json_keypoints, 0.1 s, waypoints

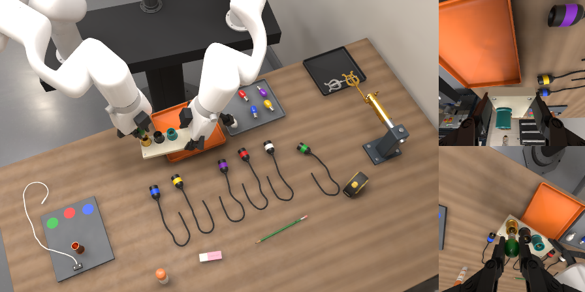R 594 -141 182, -1 8 -100, -53 84 7, 21. L 613 -11 115, -3 -38 -93, 100 -4 -1, 63. Camera 1182 -100 1195, -42 14 -90, 27 96 2
{"right": {"points": [595.3, -151.3, 301.5, 604.9, -158.7, 180.4, 583.3, -124.2, 183.4]}, "left": {"points": [616.1, 34.0, 226.3, 654.5, -12.9, 114.6, 571.3, -9.8, 115.8]}}

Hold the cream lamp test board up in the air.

{"right": {"points": [593.7, -151.0, 293.0, 601.7, -155.4, 172.1, 583.9, -126.4, 174.7]}, "left": {"points": [615.7, 34.2, 227.1, 649.7, -13.1, 115.9, 576.3, -10.6, 116.7]}}
